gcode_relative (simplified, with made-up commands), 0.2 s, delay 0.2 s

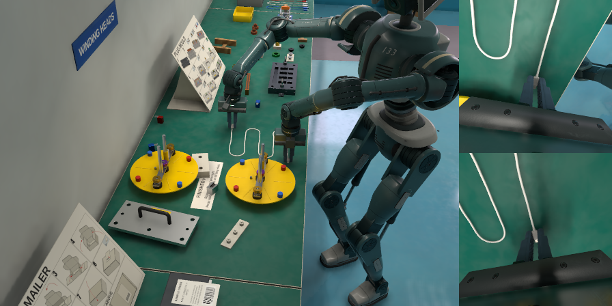R 509 -326 21, 0 1 -100, 90 -44 0, 10. L 400 -40 22, -1 0 -100, -91 42 1, 10. Base. Camera 1132 1223 1135, -29 -74 -60, -93 37 0

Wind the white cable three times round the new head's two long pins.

T1 G91 G1 X-0.6 Y-0.9 Z44.0 A0.0 B0.0 C0.0 S0.0
T2 G91 G1 X0.4 Y0.9 Z45.9 A0.0 B0.0 C0.0 S0.0
